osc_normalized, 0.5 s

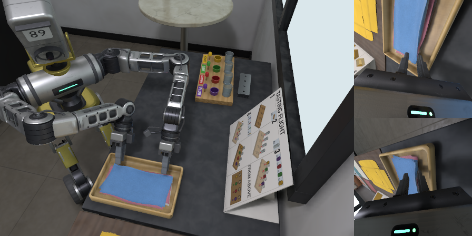R 402 38 837, 37 -44 -82, -53 63 -57, 22. L 543 155 837, 37 -44 -82, -53 63 -57, 22. Base. Camera 968 -123 1665, -54 42 -73, 60 80 1

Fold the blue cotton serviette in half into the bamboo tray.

[-0.180, 0.172, 0.263, 0.080, 0.073, 0.000, 0.28, -0.182, 0.177, 0.258, 0.079, 0.071, 0.001, 0.29, 0.000, 0.000, 0.000]
